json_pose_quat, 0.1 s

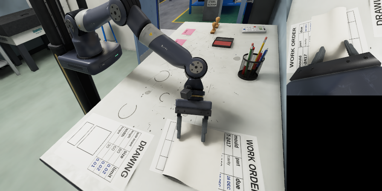R 742 -252 17, 19 -65 -73, -96 -28 0, 66. Camera 815 -578 480, -45 62 -64, 86 50 -12
{"arm": {"position": [0.742, -0.252, 0.017], "rotation": [0.219, 0.743, -0.561, 0.293], "gripper": 0.066}}

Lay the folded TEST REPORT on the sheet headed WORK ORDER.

{"arm": {"position": [0.738, -0.252, 0.010], "rotation": [0.214, 0.750, -0.555, 0.289], "gripper": 0.062}}
